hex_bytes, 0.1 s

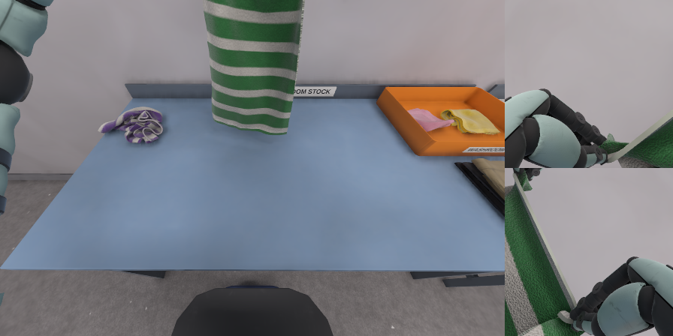R 100 -68 517, 0 60 80, -53 -68 51, 0, tips 11 34 104, 18 37 104, 3 43 106. L -109 -64 516, 0 60 80, 22 78 -59, 0, tips 11 -32 105, 19 -43 106, 4 -41 106. Base. Head 0 40. Camera 1277, 0 80 60, 100 0 0

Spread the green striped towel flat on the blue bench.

7E782B8987DA7DF833FFE80080080080080080080080080080C7D289A83180B83AFFF800800800800800800800800800800800800800800
